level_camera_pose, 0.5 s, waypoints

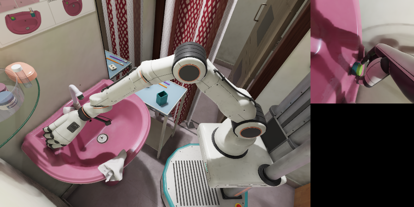R -418 732 411, -77 59 24, -30 0 -96, 34, tips 21 28 177, 22 105 178, 9 62 105, -14 57 94, -30 55 84. Base. Camera 1572, 5 75 65, 100 -7 0
R396683353423559524470500404034t500500500i500500500m500500500r500500500l500500500 B500500500

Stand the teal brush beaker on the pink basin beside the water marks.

R413673358422558524470499404049t501490500i500510500
